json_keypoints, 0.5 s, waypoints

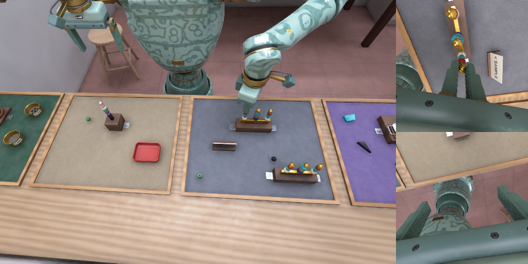R 373 -175 258, 0 0 -100, 0 -100 0, 110. L 488 274 126, 0 1 -100, 92 -40 -1, 13. Base. Camera 881 168 657, -49 -7 -87, -6 100 -5
{"right": {"points": [373.0, -175.3, 378.4, 372.9, -110.3, 258.4, 372.9, -240.3, 258.5]}, "left": {"points": [488.5, 273.4, 245.6, 503.1, 268.0, 125.5, 473.0, 281.0, 125.7]}, "base": [0.0, 0.0, 0.000]}

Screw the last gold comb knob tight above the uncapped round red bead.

{"right": {"points": [372.5, -175.5, 378.6, 372.5, -110.5, 258.6, 372.5, -240.5, 258.6]}, "left": {"points": [488.9, 274.1, 234.1, 495.3, 268.4, 114.0, 480.2, 281.5, 114.2]}, "base": [0.1, -0.2, 0.000]}
